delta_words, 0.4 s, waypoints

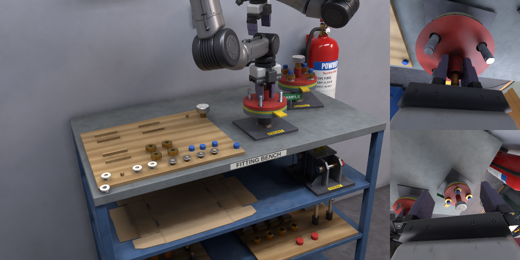R 240 318 1627, 7 99 14, 61 -16 78, 94. L 212 483 1306, 0 100 0, 93 0 37, 28. Base. Camera 609, -2 42 91, 100 6 0

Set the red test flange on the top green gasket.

R right 0 L down 1 open 20 B500500500
